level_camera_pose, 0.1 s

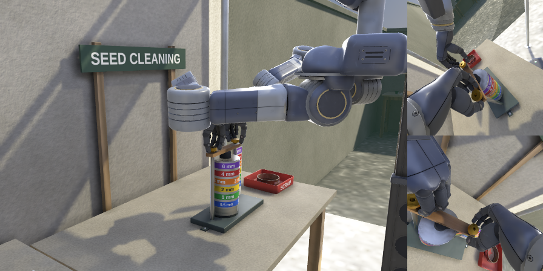R 115 284 1236, 1 100 0, -74 1 67, 37, tips 16 21 125, 21 73 126, 4 73 125, -13 70 122, -28 73 110. L 32 283 1114, 0 100 0, -66 0 -75, 37, tips 16 -21 124, 21 -73 126, 3 -73 125, -13 -70 122, -28 -71 110. Base. Camera 561, 0 21 98, 100 0 0
R529571559501600500426501567037t500500500i500500500m500500500r500500500l500500500 L508571528500600500434500425037t500500500i500500500m500500500r500500500l500500500 B500500500

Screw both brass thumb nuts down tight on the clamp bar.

R529571559500600500405501531039t500499500i500501500m500501500r500504500l500504500 L508571529500600500469500405039t499501500i500499500m500499500r500496500l501495500
